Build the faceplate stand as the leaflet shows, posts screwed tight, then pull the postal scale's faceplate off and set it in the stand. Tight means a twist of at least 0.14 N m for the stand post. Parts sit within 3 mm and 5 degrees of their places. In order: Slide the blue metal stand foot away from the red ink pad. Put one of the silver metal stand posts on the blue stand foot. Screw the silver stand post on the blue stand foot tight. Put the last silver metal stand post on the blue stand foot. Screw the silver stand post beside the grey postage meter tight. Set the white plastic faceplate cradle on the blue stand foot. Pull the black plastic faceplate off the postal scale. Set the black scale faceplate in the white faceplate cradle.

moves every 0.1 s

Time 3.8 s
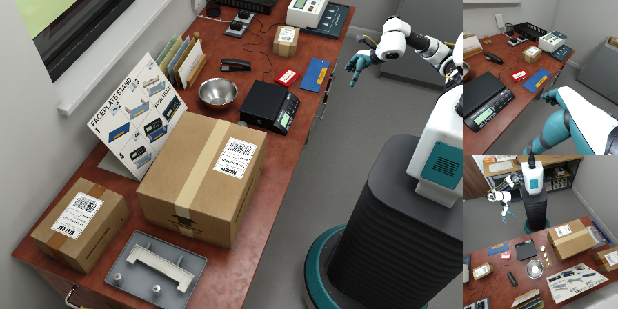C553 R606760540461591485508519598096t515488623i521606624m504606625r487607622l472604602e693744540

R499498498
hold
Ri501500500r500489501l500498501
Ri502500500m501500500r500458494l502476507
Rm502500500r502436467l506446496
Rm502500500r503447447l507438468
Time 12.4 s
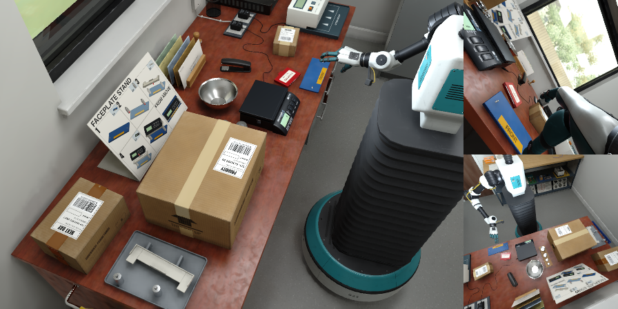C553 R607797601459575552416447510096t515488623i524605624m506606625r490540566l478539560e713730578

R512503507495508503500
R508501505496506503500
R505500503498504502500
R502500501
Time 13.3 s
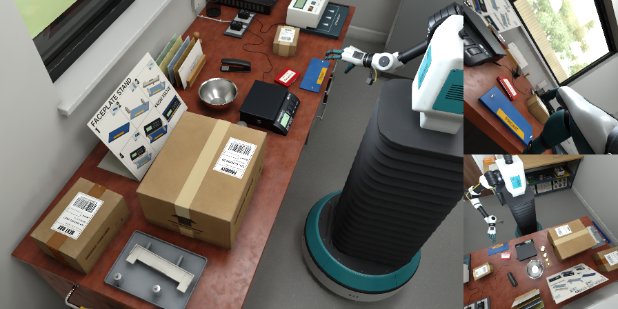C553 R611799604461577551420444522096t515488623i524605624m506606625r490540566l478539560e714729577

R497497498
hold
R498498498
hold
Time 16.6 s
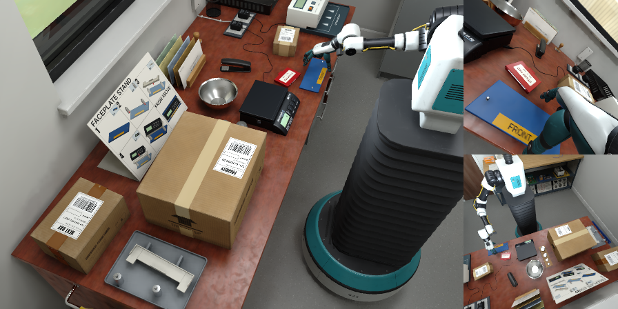C553 R594814618497600501407497537096t515488623i524605624m506606625r490540566l478539560e690747578

R500520498
R500518499
R500515499
R499509499
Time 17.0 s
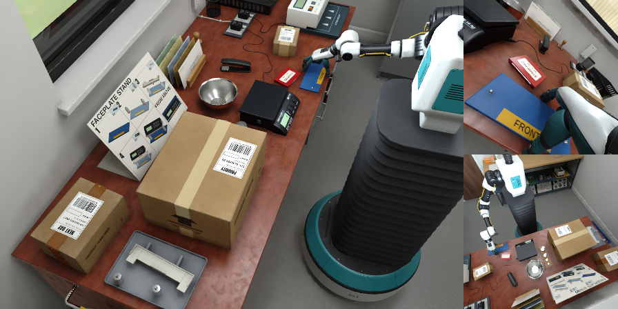C553 R594822618497600501407497537096t515487623i524605624m506606625r490540566l478539560e687753573

hold
hold
Rt500506502i500493501m500495500
Ri500492501
Ri500493501
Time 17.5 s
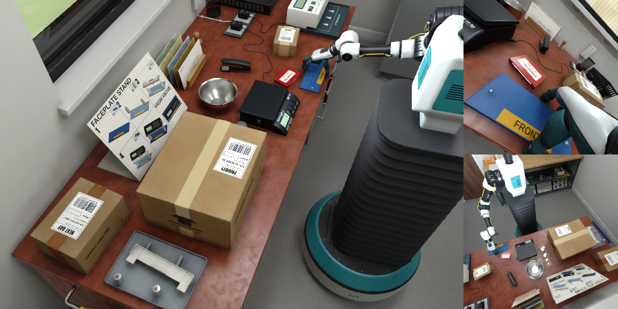C553 R594822618497600501407497537096t515487623i524601625m506605625r490540566l478539560e686753573

R501500499i500495500m500494500
Rt500506501i501500500m500494500
Ri500501500m500494500
Rt500504501m500494501
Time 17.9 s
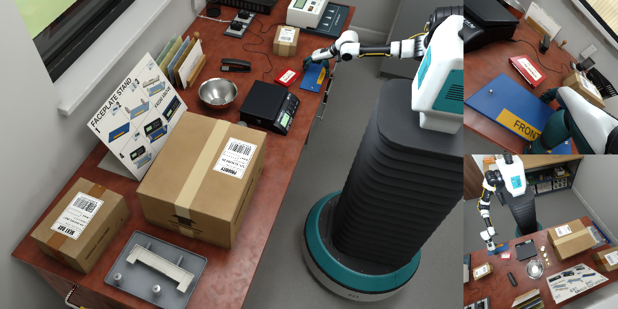C553 R594822618497600501407497537094t515490623i524599625m506599625r490540566l478539560e686753573

Rt500508501m500494501
Rt500509501i500499500m500499500
hold
Rt501508501
Rt501509501
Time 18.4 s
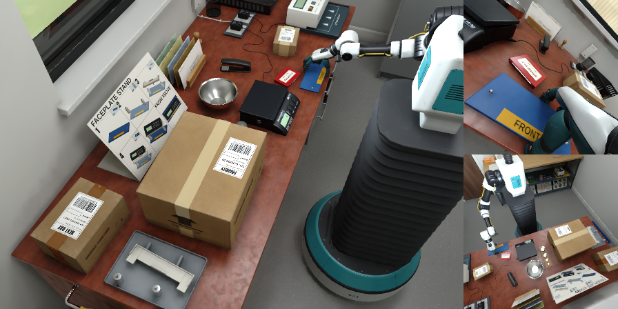C553 R594822618498600501407498536090t515494624i524599625m506599625r490540566l478539560e686753573

hold
Rt500509501
Rt500508501
Rt500508501
Ri500496501m500496501
Rt501518502i499491502m500491501r500501498l501500498
Rt501528501i499487502m500487500r500500497l501500497
Rt501530500i499487501m500486499
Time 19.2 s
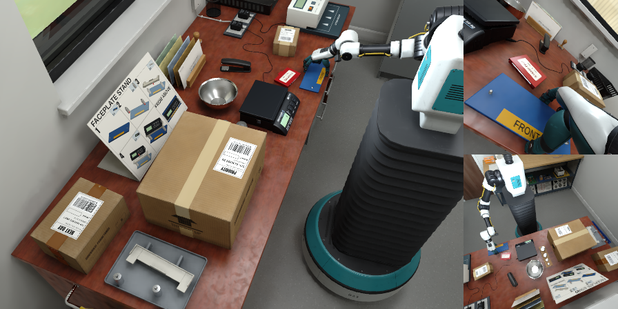C553 R594822618498600501407498536086t515497624i524597626m506597625r490541564l479539558e686753573

Rm500487500r500500497l501500497
Rr500500497
R501502500l501500498
R503502506r500500497l500500498
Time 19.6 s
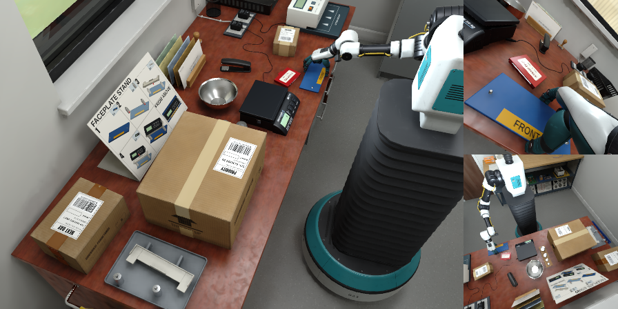C553 R594822618498600501407498536085t515498624i524597625m506597625r490540561l479539555e686753573

R505502514
R508501522r500501497l500500498
R511502528t496529500l500501498
R512502531t491529500r500501498
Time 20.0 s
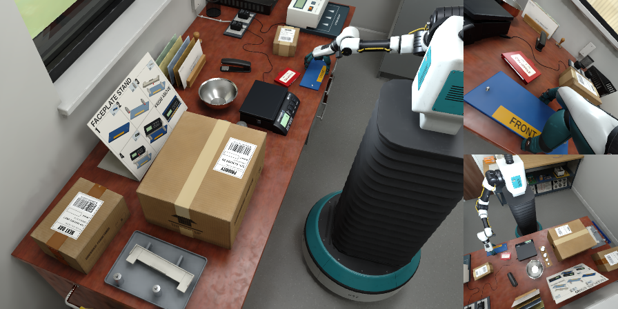C553 R595822624498600500407498536084t523497624i525597625m507597625r490541558l479539553e685750576

R512502531
R512501531t488529499r500501499l500501499
R513501531t494529500i498487502
R513501531
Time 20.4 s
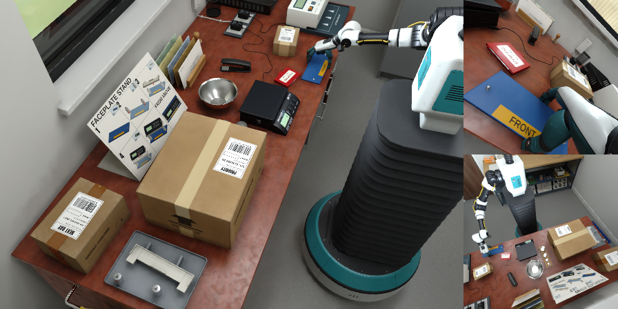C553 R600822636498600500407498537084t523498624i525597625m507597626r490542557l478541552e683747581

R513501531r499501499l500501499
R512501529
R512501529
R511501524t490529499r500501500
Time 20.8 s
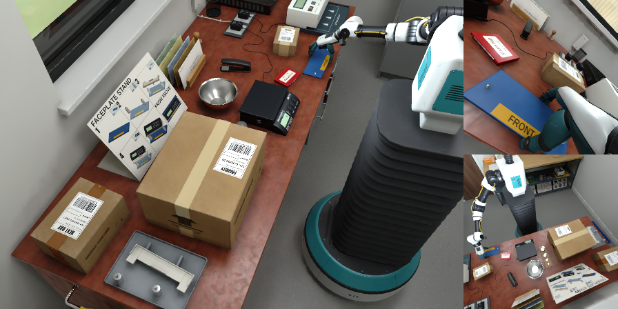C553 R603822644497600499407498537084t526498624i525597626m507596626r490542556l478542551e679744584

R510501520
R507501513
Rt488528500
hold
